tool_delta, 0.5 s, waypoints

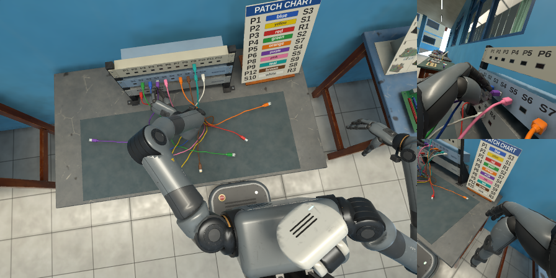R 592 971 210, -28 95 -11, -32 2 95, 96, tips 17 -13 122, 29 106 123, 6 107 125, -18 107 121. L -219 1002 431, -24 36 90, 90 43 7, 0, tips 16 -41 124, 24 -57 125, 6 -49 124, -13 -40 64. Base. Camera 1196, 0 98 21, 100 0 0

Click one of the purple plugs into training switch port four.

R499501500500500500500t500500500i500500500m500500500r500500500 L508503504500502500500t502492497i500503499m500503499r500500500 B500500501
